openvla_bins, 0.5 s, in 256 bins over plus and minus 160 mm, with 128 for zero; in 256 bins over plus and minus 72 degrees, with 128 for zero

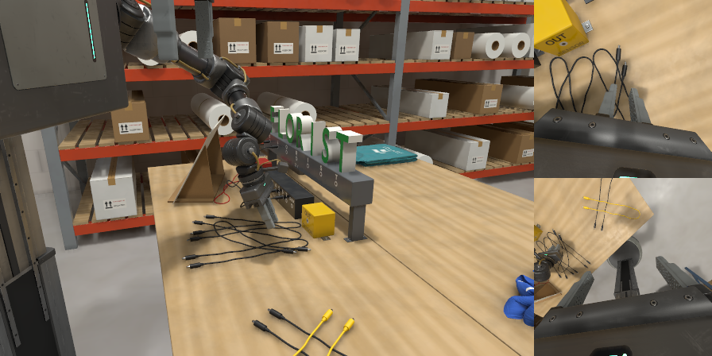R -100 -165 483, 1 95 32, -20 31 -93, 110. L 13 116 1018, 38 88 29, -29 41 -86, 23. Base. Camera 530, -1 -95 -32

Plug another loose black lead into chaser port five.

128 128 128 128 128 128 255 156 148 136 118 127 131 53 128 128 128
